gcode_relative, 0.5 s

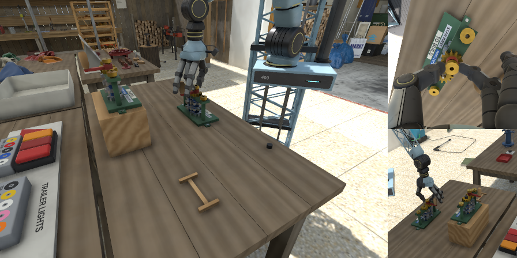R 407 -329 160, 0 0 -100, 96 -27 0, 22, tips 0 -25 175, 30 99 175, 0 20 178, -30 97 176. Base. Camera 1179 -36 436, -79 -31 -52, -36 93 -2

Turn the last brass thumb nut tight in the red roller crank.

G91 G1 X-0.3 Y0.7 Z0.1 A0.2 B0.0 C27.0 S27.6
M100 (thumb) 0.0 -11.0 2.8
M100 (index) 0.0 1.2 -0.6
M100 (middle) 0.0 16.3 4.4
M100 (ring) 0.0 1.2 -0.6
